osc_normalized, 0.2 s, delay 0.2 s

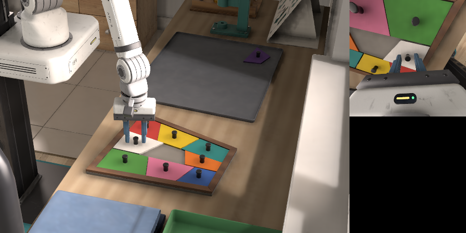R 454 -278 35, 0 0 -100, -97 -25 0, 34. Base. Camera 895 -1499 984, -21 80 -56, 96 27 1

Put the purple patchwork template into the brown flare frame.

[0.082, 0.217, 0.116, -0.001, -0.001, 0.031, 0.37, 0.000, 0.000, 0.000]
